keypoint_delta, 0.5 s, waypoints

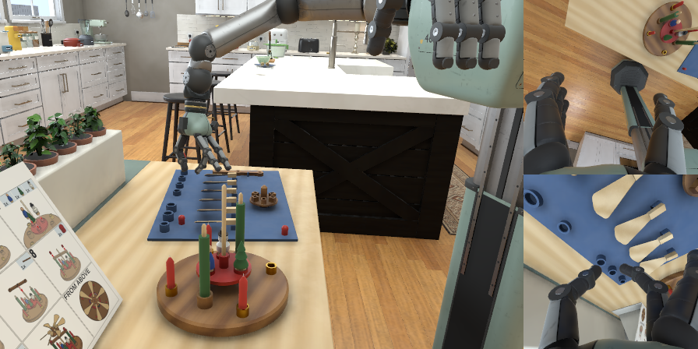R -178 371 1080, -6 97 -23, 87 -6 -48, 26, tips 0 -23 145, 23 102 129, 0 21 147, -23 102 129. L 153 14 438, 0 100 0, -27 0 96, 126, tips 0 76 145, 23 -74 147, 0 -74 147, -23 -74 147. Base. Camera 493, 1 34 94, 100 -3 0

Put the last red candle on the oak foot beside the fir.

R471504652489501541455501496t500500500i500500500m500500500r500499500 L500500500500500500500500500 B500500500
